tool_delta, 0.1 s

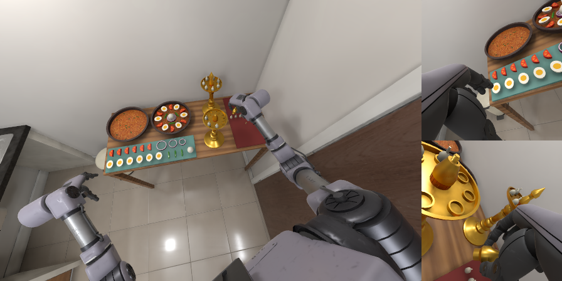R 142 671 515, 9 98 16, -74 -5 67, 11, tips 14 27 124, 22 62 125, 5 45 63, -12 43 56, -28 40 51. L -538 681 82, 6 100 -4, 47 -7 -88, 96, tips 15 12 123, 26 -105 124, 5 -106 125, -16 -106 122, -40 -102 103. Base. Camera 1744, 0 90 43, 100 0 0

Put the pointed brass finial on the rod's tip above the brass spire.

R513524464489478475489t507530488i498471486m500500500r500500500l500500500 L500500500t500500500 B500500500
